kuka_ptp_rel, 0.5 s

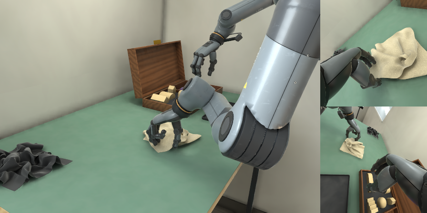R joints 49 99 -75 116 120 -31 -50, 471 -335 965, 0 -1 -100, 54 84 -1, 40, tips 17 19 124, 26 75 125, 6 75 125, -13 40 67. L joints 6 24 -60 102 -16 -71 73, 435 36 805, -3 -1 -100, -100 -7 3, 49, tips 17 -14 123, 27 -80 125, 6 -79 125, -13 -41 66. Torso joints 760. Base. Camera 42 745 1224, 48 -81 -34, -85 -52 4

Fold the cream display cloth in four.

R: GRIP(39.8)
L: PTP_REL {A1 -0.02, A2 -0.19, A3 -0.11, A4 -0.94, A5 -0.24, A6 0.74, A7 0.33}
L: GRIP(49.0)
